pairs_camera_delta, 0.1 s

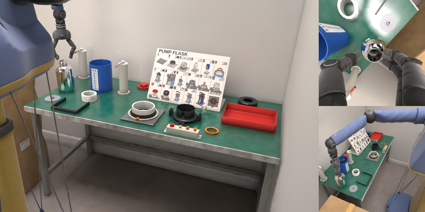R -619 -327 2046, -2 91 42, -97 9 -24, 60, tips 0 -42 176, 15 41 178, -15 41 178. Base. Camera 846, 2 -90 -43

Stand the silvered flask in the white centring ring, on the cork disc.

position x=-12 y=-6 z=+6 rotation rx=+0.4 ry=-0.5 rz=-0.2 thumb thumb_x=+0 thumb_y=+0 thumb_z=+0 index index_x=+0 index_y=+0 index_z=+0 middle middle_x=+0 middle_y=+0 middle_z=+0 | base forward=+0 left=+0 turn_left=+0.0
